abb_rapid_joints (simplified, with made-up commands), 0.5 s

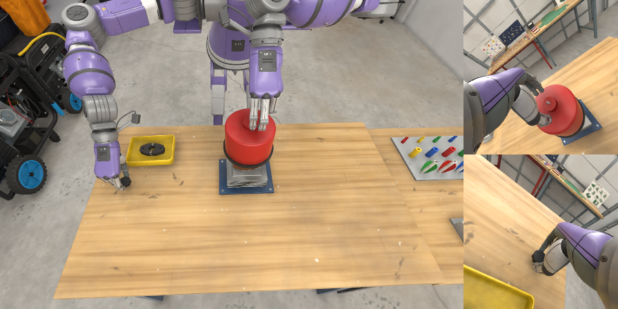R joints 119 67 -104 91 66 -41 37, 596 -368 32, 0 -1 -100, 100 1 0, 15, tips 15 27 124, 15 69 125, 6 44 63, -10 42 57. L joints 144 24 -92 97 76 -84 74, 568 10 275, 0 0 -100, -100 -1 0, 56, tips 15 -12 124, 24 -82 125, 6 -82 125, -10 -40 66. Torso joints 342. Base. Camera 939 -57 631, -59 2 -81, 3 100 1
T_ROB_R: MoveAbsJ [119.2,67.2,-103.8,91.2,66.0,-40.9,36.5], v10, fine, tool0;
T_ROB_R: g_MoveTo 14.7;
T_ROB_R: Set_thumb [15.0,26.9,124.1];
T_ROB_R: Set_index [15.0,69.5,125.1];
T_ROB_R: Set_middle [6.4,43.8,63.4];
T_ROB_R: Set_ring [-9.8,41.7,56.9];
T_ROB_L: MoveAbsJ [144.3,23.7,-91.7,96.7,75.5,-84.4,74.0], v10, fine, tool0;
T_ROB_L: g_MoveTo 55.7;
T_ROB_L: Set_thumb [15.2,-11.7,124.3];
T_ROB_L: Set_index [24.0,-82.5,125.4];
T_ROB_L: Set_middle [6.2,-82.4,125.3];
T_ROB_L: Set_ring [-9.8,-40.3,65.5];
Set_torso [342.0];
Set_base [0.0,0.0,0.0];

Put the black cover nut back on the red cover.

T_ROB_R: MoveAbsJ [129.6,65.2,-101.5,101.8,66.4,-55.9,44.7], v300, fine, tool0;
T_ROB_R: g_MoveTo 0.3;
T_ROB_R: Set_thumb [16.1,40.6,121.2];
T_ROB_R: Set_index [17.4,55.7,122.0];
T_ROB_R: Set_middle [6.4,44.7,62.8];
T_ROB_R: Set_ring [-9.8,42.5,56.4];
T_ROB_L: MoveAbsJ [147.8,42.8,-91.4,111.8,78.8,-85.0,69.8], v300, fine, tool0;
T_ROB_L: g_MoveTo 69.9;
T_ROB_L: Set_thumb [15.2,-4.4,124.2];
T_ROB_L: Set_index [24.0,-89.7,125.3];
T_ROB_L: Set_middle [6.2,-88.9,125.3];
T_ROB_L: Set_ring [-9.8,-40.3,65.6];
Set_base [0.0,0.1,0.0];
